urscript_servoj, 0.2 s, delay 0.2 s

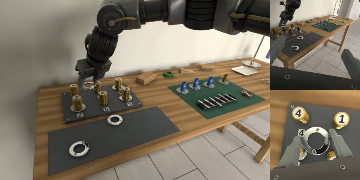R joints 98 44 -111 69 -57 -12 -41, 710 -490 92, 47 -21 -86, -41 -91 0, 54. L joints 62 36 -48 89 -54 43 -134, 546 79 242, -17 -98 -7, -98 18 -12, 110. Torso joints 671. Camera 369 -23 394, 26 -82 -51, -94 -34 6
servoj([1.7163, 0.7736, -1.9431, 1.2048, -0.9976, -0.2144, -0.7213]) # right
rq_move(130) # right
servoj([1.0739, 0.6272, -0.8432, 1.5495, -0.9360, 0.7464, -2.3344]) # left
rq_move(0) # left
set_torso([0.671])

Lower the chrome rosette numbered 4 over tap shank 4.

servoj([1.6292, 0.5244, -1.9788, 0.6626, -0.9142, 0.0096, -0.9283]) # right
rq_move(151) # right
servoj([1.0732, 0.6274, -0.8421, 1.5521, -0.9355, 0.7457, -2.3331]) # left
